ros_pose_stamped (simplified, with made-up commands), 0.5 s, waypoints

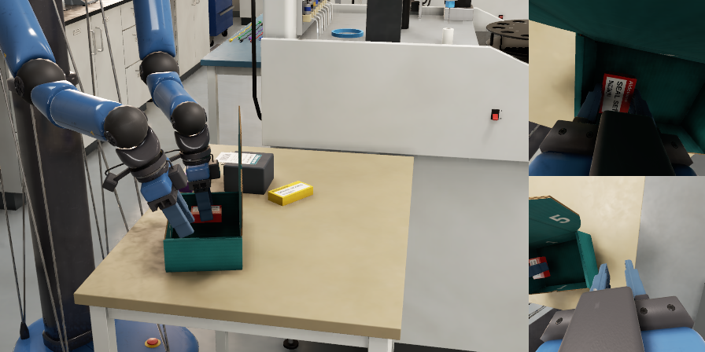R 665 -158 160, 18 39 -91, 74 -66 -14, 29. L 463 62 55, 9 10 -99, 75 -66 0, 48. Base. Camera 1661 -925 746, -66 65 -37, 70 71 -1
right_pose: {position: {x: 0.6650, y: -0.1576, z: 0.1597}, orientation: {x: -0.898, y: -0.384, z: -0.160, w: 0.146}}
right_gripper: {position: 0.0286}
left_pose: {position: {x: 0.4634, y: 0.0625, z: 0.0548}, orientation: {x: -0.910, y: -0.409, z: -0.061, w: 0.028}}
left_gripper: {position: 0.0485}
base: {forward: 0.0000, left: 0.0000, turn_left: 0.000}

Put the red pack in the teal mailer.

right_pose: {position: {x: 0.6651, y: -0.1576, z: 0.1595}, orientation: {x: -0.898, y: -0.384, z: -0.160, w: 0.147}}
left_pose: {position: {x: 0.4631, y: 0.0621, z: 0.0248}, orientation: {x: -0.910, y: -0.408, z: -0.061, w: 0.029}}
left_gripper: {position: 0.0635}
